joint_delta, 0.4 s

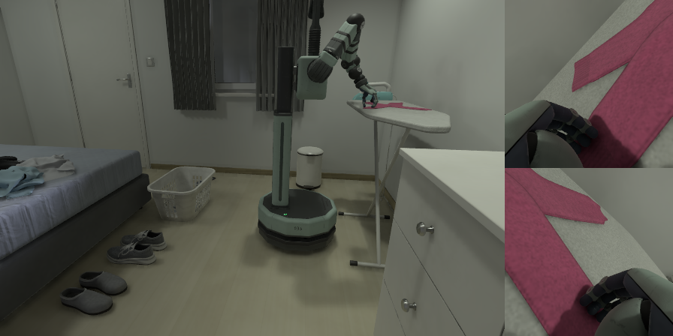R joints 147 -14 56 129 59 -10 72, 376 -50 894, 0 1 -100, 83 -56 0, 37, tips 13 15 104, 18 64 105, 3 64 105, -10 64 102. L joints 137 43 44 134 62 21 2, 448 226 897, 1 -1 -100, -99 -17 0, 36, tips 13 -15 104, 18 -64 105, 3 -64 105, -10 -64 102. Torso joints 652. Base. Camera -97 -1746 1066, -11 94 -32, 99 11 0

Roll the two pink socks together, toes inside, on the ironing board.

R497497499500500502502501t500500500i500499500m500500500r500500500 L496501498500497505498501t500500500i500501500m500500500r500500500
